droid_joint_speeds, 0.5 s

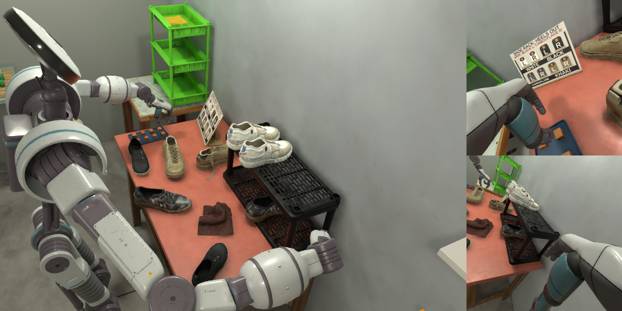R joints 43 64 -27 74 104 -64 -55, 698 -564 302, 12 13 -98, 70 69 18, 119, tips 21 -12 152, 30 128 154, 6 128 155. L joints 26 66 -30 68 78 -35 -9, 626 731 92, 0 0 -100, -100 -8 0, 21, tips 21 -29 153, 23 -86 154, 9 -54 93. Torso joints 562. Base. Camera -20 -1189 1399, 40 69 -61, 88 -46 7

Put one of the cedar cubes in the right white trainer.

[0.00, 0.00, 0.00, 0.00, 0.00, 0.00, 0.00, 0.00, 0.000, 0.000, 0.000, 0.000, 0.000, 0.000, 0.000, 0.000, 0.000, -0.04, -0.10, -0.02, -0.11, 0.01, 0.10, -0.09, 0.83, 0.000, -0.002, 0.000, 0.000, 0.000, 0.000, 0.000, 0.000, 0.000, -0.001, 0.000, 0.000, 0.000]
